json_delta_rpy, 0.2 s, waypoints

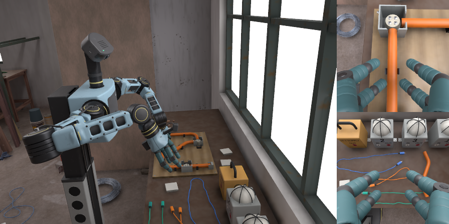R 388 -385 320, 49 1 -87, 0 -100 -1, 42, tips 19 -29 131, 19 29 131, -19 29 131, -19 -28 131. L 325 335 62, 1 52 -85, 100 -1 0, 41, tips 19 29 131, 19 -28 131, -19 -18 128, -19 19 128. Base. Camera 392 -1237 832, -1 94 -35, 100 -1 -6

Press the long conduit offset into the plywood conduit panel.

{"right": {"position": {"x": 0.2, "y": -0.2, "z": -0.5}, "rotation": {"roll": -0.3, "pitch": 0.1, "yaw": 0.0}, "grip": 0.38, "thumb": {"thumb_x": 0.0, "thumb_y": 0.2, "thumb_z": 0.0}, "index": {"index_x": 0.0, "index_y": -0.1, "index_z": 0.0}, "middle": {"middle_x": 0.0, "middle_y": -0.9, "middle_z": -0.7}, "ring": {"ring_x": 0.0, "ring_y": -0.4, "ring_z": 0.1}}, "left": {"position": {"x": 0.0, "y": 0.0, "z": 90.0}, "rotation": {"roll": 0.1, "pitch": 0.1, "yaw": 0.0}, "grip": 0.38, "thumb": {"thumb_x": 0.0, "thumb_y": 0.5, "thumb_z": 0.0}, "index": {"index_x": 0.0, "index_y": -0.8, "index_z": 0.0}, "middle": {"middle_x": 0.0, "middle_y": -10.4, "middle_z": 2.8}, "ring": {"ring_x": 0.0, "ring_y": 9.6, "ring_z": 2.7}}, "base": {"forward": 0.1, "left": -0.1, "turn_left": 0.0}}
